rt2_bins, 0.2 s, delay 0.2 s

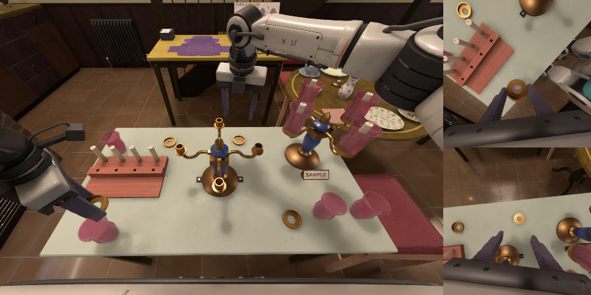R 596 -59 202, 14 -4 -99, -24 -97 0, 76. L 287 310 169, 0 1 -100, -65 -76 -1, 57. Base. Head 0 50. Camera 147 0 553, 64 0 -77, 0 -100 0

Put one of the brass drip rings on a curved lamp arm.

0 141 122 94 126 122 129 104 134 92 138 128 128 141 152 128 128 128 128 128
